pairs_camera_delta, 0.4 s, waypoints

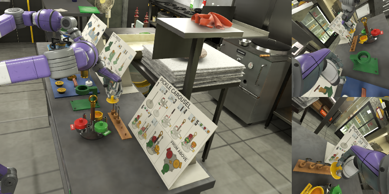R -155 -5 1155, -5 97 25, 100 5 2, 9, tips 14 35 124, 24 58 125, 6 59 125, -10 42 58. L -341 -192 1376, -10 87 49, -91 -28 30, 33, tips 15 -23 124, 24 -70 125, 6 -70 125, -10 -40 66. Base. Camera 748, 11 -86 -49

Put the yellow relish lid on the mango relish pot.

R: position x=-67 y=+33 z=+8 rotation rx=+0.1 ry=-1.0 rz=-0.6 grip=-9 thumb thumb_x=+1 thumb_y=+7 thumb_z=-2 index index_x=-1 index_y=-2 index_z=-1 middle middle_x=+0 middle_y=-4 middle_z=-2 ring ring_x=+0 ring_y=+0 ring_z=-1 | L: position x=+0 y=+0 z=+0 thumb thumb_x=+0 thumb_y=+0 thumb_z=+0 index index_x=+0 index_y=+0 index_z=+0 ring ring_x=+0 ring_y=+0 ring_z=+0 | base forward=+0 left=+0 turn_left=+0.0
